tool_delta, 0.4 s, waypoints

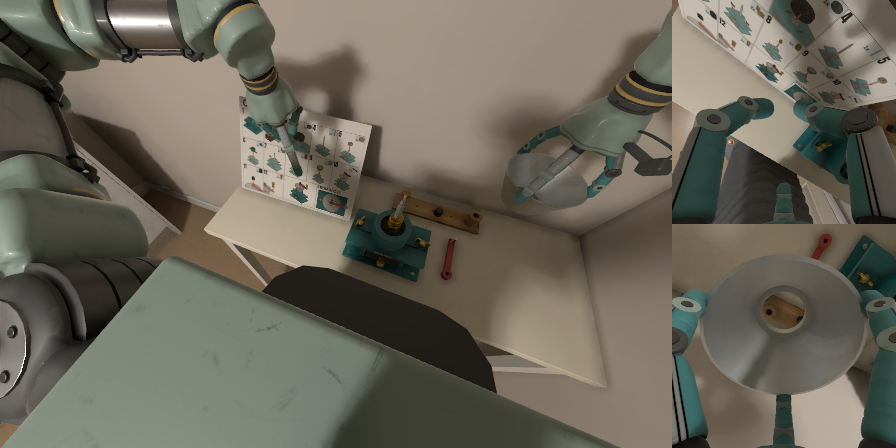R 408 325 307, 0 100 1, -91 0 42, 137, tips 0 -77 147, 66 38 148, -67 38 147. L -117 338 456, 6 95 32, 65 -28 70, 78, tips 0 19 146, 17 -10 147, -90 -52 134. Base. Camera 638, 0 85 53, 100 0 0

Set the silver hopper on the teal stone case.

R571666460500500500485t500511502i487492504m514492504 L501500500500500500501t500500500i500500500m500500500 B500500500
